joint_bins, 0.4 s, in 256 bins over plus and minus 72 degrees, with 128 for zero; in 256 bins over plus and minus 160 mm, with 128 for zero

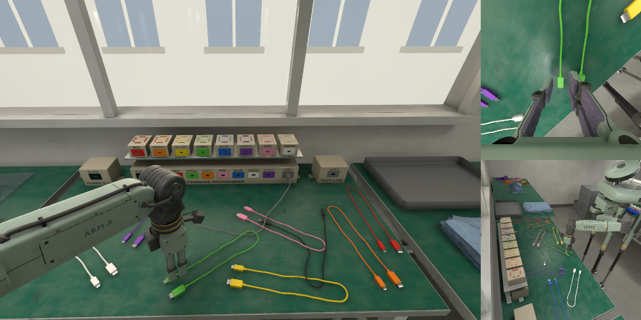R joints -103 109 91 124 -104 -83 -161, 518 263 47, -6 4 -100, -63 -77 0, 28. Torso joints 598. Base. Camera 243 22 568, 82 21 -54, 25 -97 0

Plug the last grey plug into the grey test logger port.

129 125 133 129 134 131 127 49 128 128 128 128
